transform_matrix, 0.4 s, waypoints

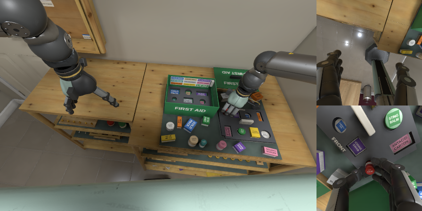R 499 -394 916, 1 0 -100, -78 63 -1, 20, tips 0 -18 146, 23 13 146, 0 19 147, -23 13 146. L 408 209 1142, 0 0 -100, 0 -100 0, 126, tips 0 76 145, 23 -74 147, 0 -74 147, -23 -74 147. Base. Camera 125 -4 1549, 55 -2 -83, -5 -100 0
right matrix: -0.626 -0.780 0.007 0.499 -0.780 0.626 -0.004 -0.394 -0.001 -0.008 -1.000 0.916; gripper: 0.020; thumb: 0.000 -0.018 0.146; index: 0.023 0.013 0.146; middle: 0.000 0.019 0.147; ring: -0.023 0.013 0.146
left matrix: 1.000 0.001 -0.002 0.408 0.001 -1.000 -0.001 0.209 -0.002 0.001 -1.000 1.142; gripper: 0.126; thumb: 0.000 0.076 0.145; index: 0.023 -0.074 0.147; middle: 0.000 -0.074 0.147; ring: -0.023 -0.074 0.147
base: 0.000 0.000 0.000

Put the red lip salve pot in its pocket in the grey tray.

right matrix: -0.622 -0.783 0.006 0.500 -0.783 0.622 0.000 -0.393 -0.004 -0.005 -1.000 0.914; gripper: 0.004; thumb: 0.000 -0.008 0.141; index: 0.023 0.011 0.145; middle: 0.000 0.008 0.143; ring: -0.023 0.010 0.145
left matrix: 1.000 0.001 -0.003 0.408 0.001 -1.000 -0.001 0.209 -0.003 0.001 -1.000 1.142
